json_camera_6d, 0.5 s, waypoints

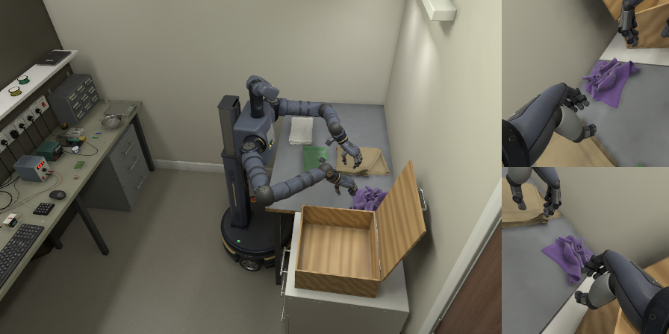R 473 125 1876, 14 72 68, 97 -22 4, 39, tips 15 20 124, 21 74 125, 4 74 125, -12 75 121, -28 77 109. L 543 -14 2032, 12 77 63, -77 -33 55, 39, tips 15 -19 124, 21 -74 125, 4 -74 126, -13 -75 122, -28 -76 109. Base. Camera 1517, -7 -74 -67
{"right": {"position": [0.473, 0.125, 1.876], "rotation": [-0.182, -0.652, 0.736, 0.974, -0.222, 0.043], "gripper": 0.039, "thumb": [0.015, 0.020, 0.124], "index": [0.021, 0.074, 0.125], "middle": [0.004, 0.074, 0.125], "ring": [-0.012, 0.075, 0.121], "little": [-0.028, 0.077, 0.109]}, "left": {"position": [0.543, -0.014, 2.032], "rotation": [-0.626, 0.551, -0.552, -0.771, -0.329, 0.546], "gripper": 0.039, "thumb": [0.015, -0.019, 0.124], "index": [0.021, -0.074, 0.125], "middle": [0.004, -0.074, 0.126], "ring": [-0.013, -0.075, 0.122], "little": [-0.028, -0.076, 0.109]}, "base": [0.000, 0.000, 0.000]}

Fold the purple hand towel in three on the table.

{"right": {"position": [0.479, 0.139, 1.860], "rotation": [-0.192, -0.648, 0.737, 0.972, -0.228, 0.054], "gripper": 0.039, "thumb": [0.015, 0.020, 0.124], "index": [0.021, 0.074, 0.125], "middle": [0.004, 0.074, 0.125], "ring": [-0.012, 0.075, 0.121], "little": [-0.028, 0.077, 0.109]}, "left": {"position": [0.544, -0.001, 2.017], "rotation": [-0.625, 0.552, -0.552, -0.771, -0.328, 0.546], "gripper": 0.040, "thumb": [0.015, -0.019, 0.124], "index": [0.021, -0.074, 0.125], "middle": [0.004, -0.074, 0.126], "ring": [-0.013, -0.075, 0.121], "little": [-0.028, -0.077, 0.109]}, "base": [0.000, 0.000, 0.000]}
